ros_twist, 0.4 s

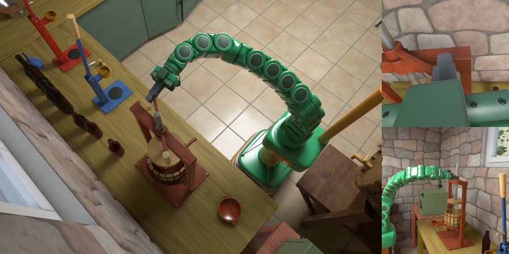R 613 -496 1448, 98 13 -17, 13 -99 0, 0. Camera 865 -58 2294, -29 -27 -92, -67 74 0

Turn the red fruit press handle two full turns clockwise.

twist: {linear: {x: -0.072, y: 0.073, z: 0.000}, angular: {x: 0.00, y: 0.02, z: -0.20}}
gripper: {position: 0.000}
